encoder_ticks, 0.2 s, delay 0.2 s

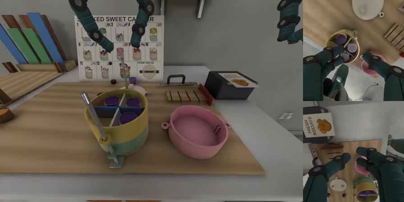R joints 95 78 -73 115 104 -89 -121, 404 -249 223, 1 0 -100, -100 2 -1, 10, tips 0 -14 146, 12 14 147, -12 13 147. L joints 100 45 -71 107 -81 93 25, 400 53 212, 2 1 -100, 54 -84 0, 35, tips 0 27 145, 12 -25 147, -12 -26 146. Torso joints 483. Base. Head 0 37. Camera 195 0 232, 80 0 -60, 0 -100 0
3131,2939,1214,3359,3232,1033,676,10,0,-14,146,12,14,147,-12,13,147,3182,2565,1242,3261,1127,3101,2333,35,0,27,145,12,-25,147,-12,-26,146,483,0,0,2048,2047,2471

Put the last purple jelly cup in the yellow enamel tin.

3132,2939,1214,3359,3232,1033,675,10,0,-14,146,12,13,147,-12,13,147,3185,2491,1206,2958,1067,3108,2173,35,0,26,146,12,-25,146,-12,-26,146,483,0,0,2048,2047,2471
